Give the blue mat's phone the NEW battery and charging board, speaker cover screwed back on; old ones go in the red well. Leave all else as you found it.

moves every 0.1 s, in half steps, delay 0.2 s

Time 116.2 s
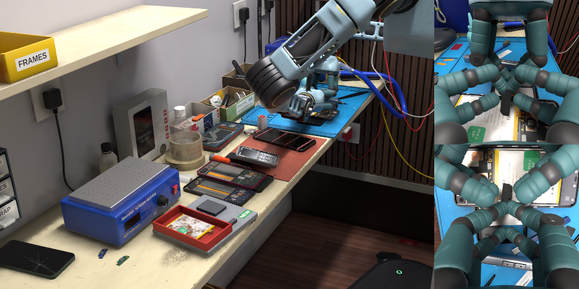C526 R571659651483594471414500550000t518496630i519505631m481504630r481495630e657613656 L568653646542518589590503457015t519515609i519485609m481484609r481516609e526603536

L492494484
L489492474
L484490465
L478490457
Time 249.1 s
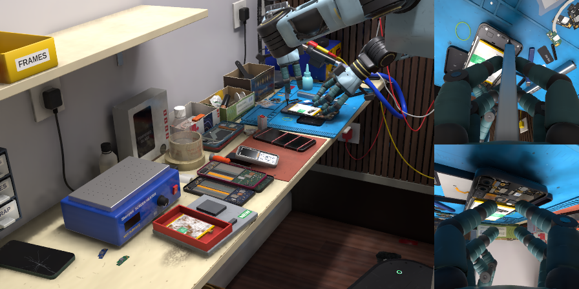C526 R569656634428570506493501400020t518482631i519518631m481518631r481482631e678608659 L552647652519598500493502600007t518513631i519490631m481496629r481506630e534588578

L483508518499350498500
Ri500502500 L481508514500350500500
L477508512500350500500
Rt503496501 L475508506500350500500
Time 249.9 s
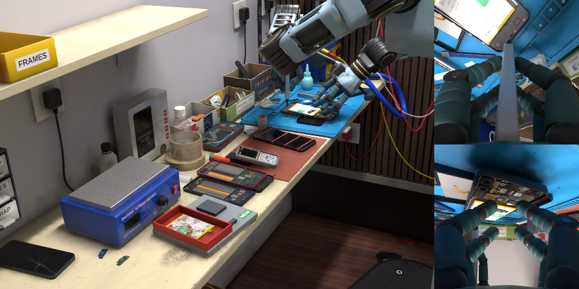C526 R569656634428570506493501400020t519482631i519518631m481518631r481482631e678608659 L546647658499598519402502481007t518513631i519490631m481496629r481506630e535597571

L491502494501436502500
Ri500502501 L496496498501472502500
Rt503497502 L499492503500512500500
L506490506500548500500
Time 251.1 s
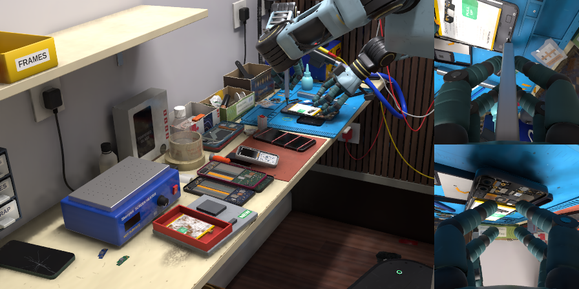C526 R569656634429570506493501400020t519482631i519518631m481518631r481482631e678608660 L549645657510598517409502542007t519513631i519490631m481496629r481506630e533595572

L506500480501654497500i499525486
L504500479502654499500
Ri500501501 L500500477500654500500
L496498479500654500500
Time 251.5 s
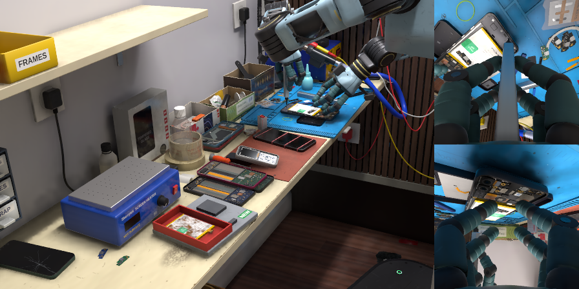C526 R569656634429570506493501400020t519482631i519518631m481518631r481482631e678608660 L551646653519598503474502597007t519513631i519490631m481496629r481506630e533589576

L489498481500654500500
L483498484500652500500e518480526
L480498486500652500500
L478498490500652500500
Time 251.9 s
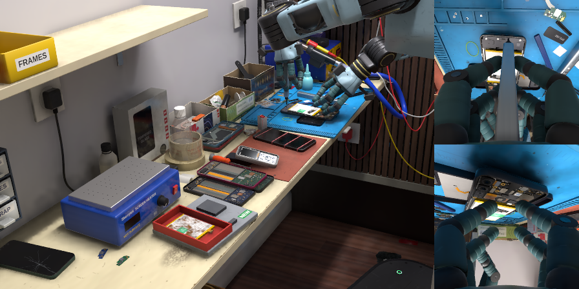C526 R569656634429570506493501400020t519482631i519518631m481518631r481482631e678608660 L550645649514598487558502581007t519513631i519490631m481496629r481506630e535584581

L476500496498654501500
Ri500501500 L477502500498654501500
Rt503496501 L479502504498654501500
L479502508500654500500
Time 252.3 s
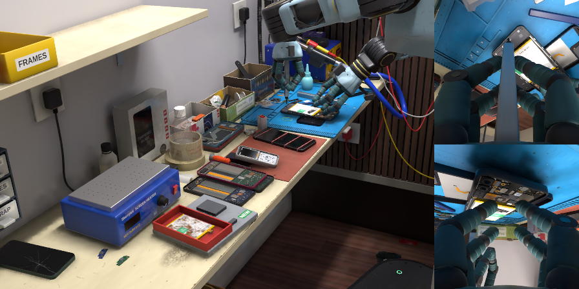C526 R569656634428570506493501400020t519482631i519518631m481518631r481482631e678608660 L546645648499598481600502507007t519513631i519490631m481496629r481506630e537581584

Rt503495501 L481502511499652498500
L483500515500652500500
L489500516500652500500
Rt503496502 L493500519500644500500e473490479
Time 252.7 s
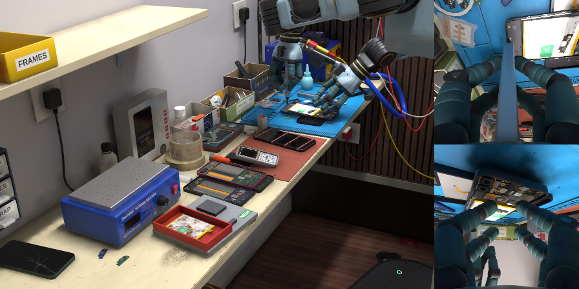C526 R569656634428570506493501400020t519482631i519518631m481518631r481482631e678608660 L543645650484598488569503428007t519513631i519490631m481496629r481506630e535578584

L498504515497604499500
L498508508
L499512503
L500514500500506500500
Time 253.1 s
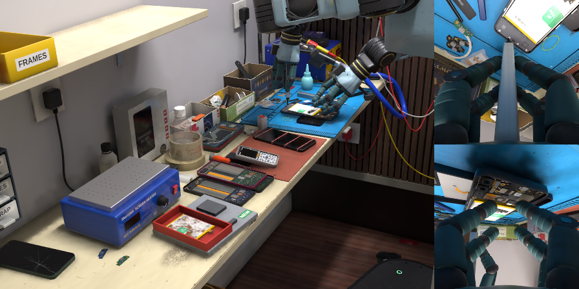C526 R569656634429570506493501400020t519482631i519518631m481518631r481482631e678608659 L542646653480598502502502400007t519513631i519490631m481496629r481506630e531576581

Ri500501501
L500510500
hold
hold
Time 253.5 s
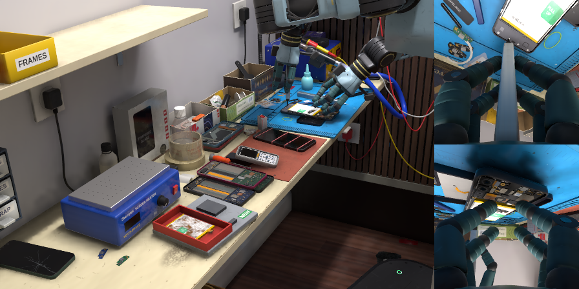C526 R569656634428570506493501400020t519482631i519518631m481518631r481482631e678608659 L542647653480598503496502400007t519513631i519490631m481496629r481506630e531576581

hold
L500508496500474500500
L500508493500448500500
Rt503497502 L502508487500410500500
L504508484500382500500
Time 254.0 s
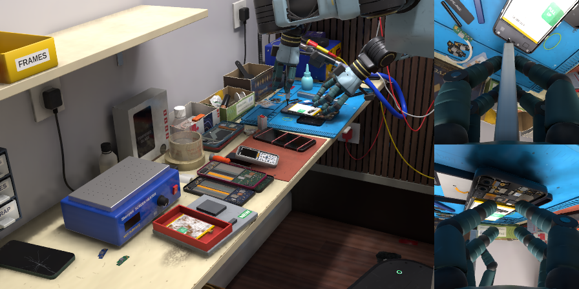C526 R569656634428570506493501400020t519482631i519518631m481518631r481482631e678608659 L542647653480598502503502400007t519513631i519490631m481496629r481506630e531576581

Ri500502501 L507508481500362500500
L512508481498352501500
L514508484498350501500
L518508487498350501500
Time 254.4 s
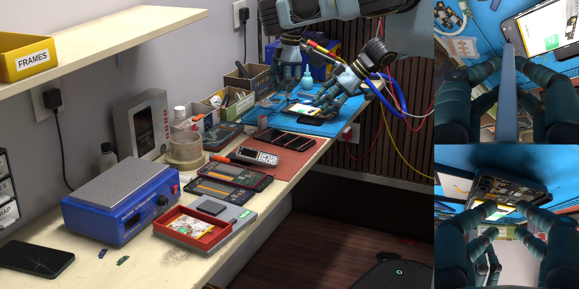C526 R569656634428570506493501400020t519482631i519518631m481518631r481482631e678608659 L543647650484598490563502422007t519513631i519490631m481496629r481506630e534578583

L518508491498350501500
L521508496498350501500
L521508499498350501500e504528491
L519508505497350499500
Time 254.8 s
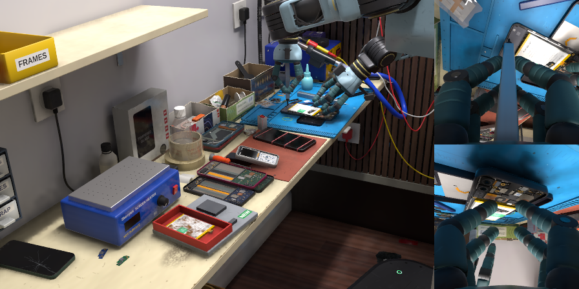C526 R569656634428570506493501400020t519482631i519518631m481518631r481482631e678608659 L546647648498598481600502495007t519513631i519490631m481496629r481506630e537580584

L515508510499350498500
L511508514499350498500
Ri500501500 L508508516497350499500
L504508518497350499500
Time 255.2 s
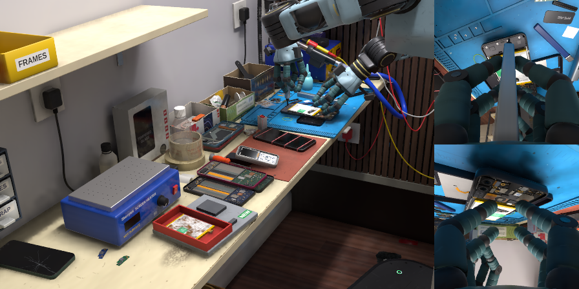C526 R569656634428569506493501400020t519482631i519518631m481518631r481482631e678608660 L550647649513598486570501572007t519513631i519490631m481496629r481506630e537584583

L500510519497350499500
L496510516499350498500e489536462
Ri500501500 L492508517500350500500e494538464
Rt503496501 L487508517500350500500
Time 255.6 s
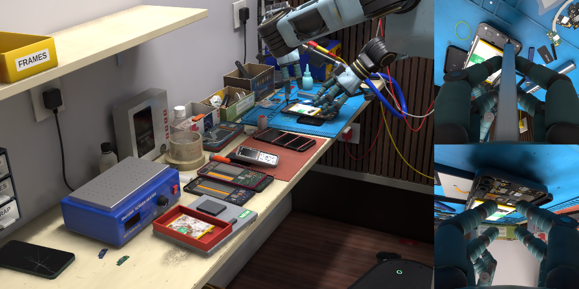C526 R569656634428569506493502400020t519482631i519518631m481518631r481482631e678608660 L552647652519598500493502600007t518513631i519490631m481496629r481506630e534588578

L484508517499350498500
L481508514499350498500
L477508509499350498500
L478508506500350500500
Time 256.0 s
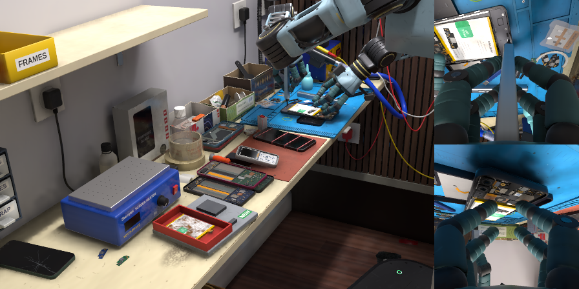C526 R569656634428570506493501400020t519482631i519518631m481518631r481482631e678608659 L550647656513598514421501561007t519513631i519490631m481496629r481506630e533593573

L478508502500350500500
Rt503496502i500501501 L479508496502354499500
L481508493502374499500
L484508493500400500500
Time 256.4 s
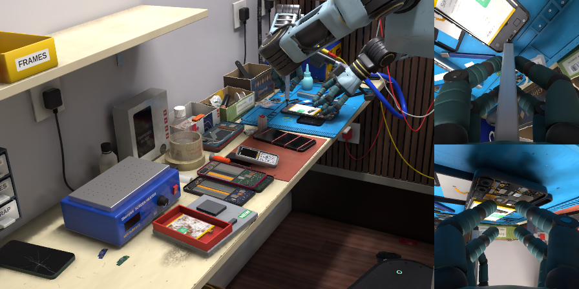C526 R569657634429570506493501400020t519481631i519518630m481518631r481482631e678608659 L547647657498598519402502481007t519513631i519490631m481497629r481505630e535597571

L492502495500436500500
Ri500502501 L496496498500470500500
L501492502500510500500
Rt502497501 L505490504500548500500
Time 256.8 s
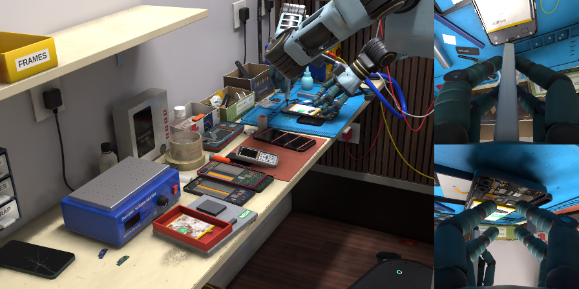C526 R569656634428570506493501400020t519481631i519517631m481518631r481482631e678608660 L544647656489598516425502434007t519513631i519490631m481496629r481506630e538599572

L510492505500590500500
L515496505500622500500
L520498502500642500500e480484494
Rt501497502i500502502 L520498497502650499500
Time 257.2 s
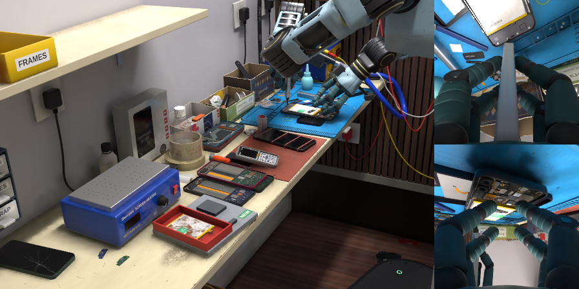C526 R569656634429570505493501400020t519482631i519518631m481518631r481482631e678608660 L545645657493598518409501459007t519513631i519490631m481496629r481506630e537598572

Ri500503502 L520500495501652497500
L517500494499652498500
Rt501498501 L515500486500654500500
L511500484500654500500
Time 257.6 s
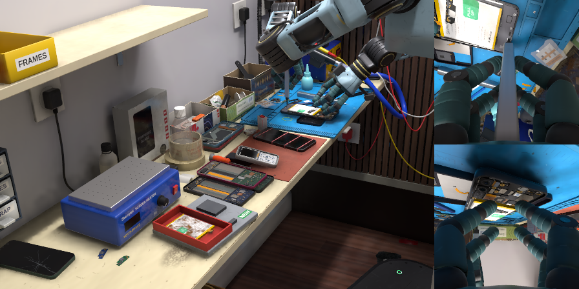C526 R569656634429570505493501400020t519482631i519518631m481518631r481482631e678608660 L549645656510598517409502542007t519513631i519490631m481496629r481506630e533595571

L507500477502654499500
L503500477499654498500
L498500478499654498500
L495500480500652500500
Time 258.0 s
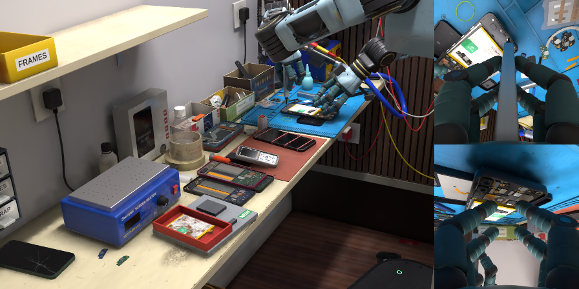C526 R569656634429570505493500400020t519482631i519518631m481518631r481482631e679608660 L551645653519598503474502597007t519513631i519490631m481496629r481506630e533590575

L489500481500652500500
L485500483500652500500e517480525
L482498485500654500500
L479498489500654500500
